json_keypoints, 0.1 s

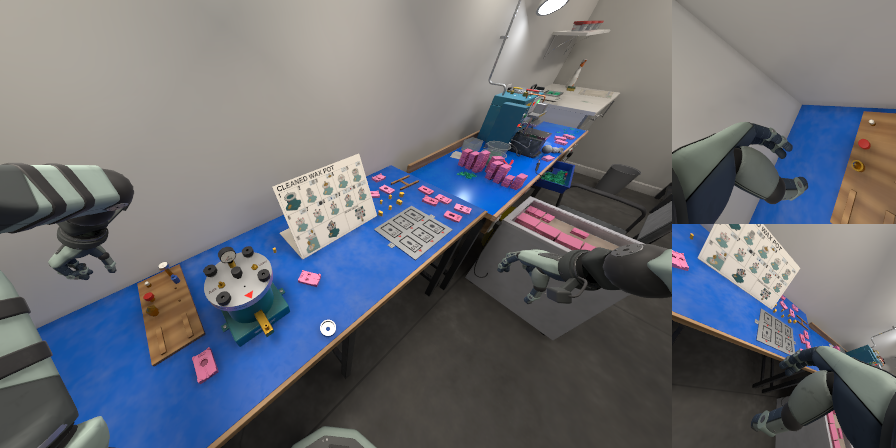R 444 -368 1075, 0 -1 -100, 98 17 0, 65, tips 13 1 105, 20 78 106, 6 78 106, -8 34 56. L 399 566 1080, 0 1 -100, 34 -94 -1, 36, tips 12 -16 104, 20 -64 105, 6 -64 105, -8 -34 55. Base. Camera 139 -1 1501, 74 6 -67, 8 -100 -1
{"right": {"points": [443.8, -366.9, 1194.9, 402.2, -375.3, 1074.9, 485.4, -360.7, 1074.8], "thumb": [12.6, 0.8, 104.5], "index": [20.1, 77.9, 105.7], "middle": [5.5, 77.8, 105.5], "ring": [-8.1, 33.9, 55.6]}, "left": {"points": [398.8, 565.6, 1199.9, 408.2, 540.3, 1079.7, 389.2, 592.6, 1080.1], "thumb": [12.1, -15.6, 104.2], "index": [20.2, -63.8, 105.5], "middle": [5.7, -63.8, 104.9], "ring": [-8.3, -34.0, 55.0]}, "base": [0.0, 0.0, 0.000]}

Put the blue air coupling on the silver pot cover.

{"right": {"points": [441.8, -361.9, 1197.5, 400.3, -370.8, 1077.5, 483.9, -356.1, 1077.5], "thumb": [12.7, 0.6, 104.5], "index": [20.0, 78.1, 105.7], "middle": [5.5, 78.0, 105.5], "ring": [-7.9, 33.7, 55.0]}, "left": {"points": [396.8, 570.8, 1198.1, 406.3, 544.9, 1078.0, 387.3, 597.2, 1078.1], "thumb": [12.4, -15.9, 104.0], "index": [20.2, -63.9, 105.5], "middle": [5.7, -63.9, 104.8], "ring": [-8.3, -34.0, 55.1]}, "base": [-2.8, 35.0, -0.095]}
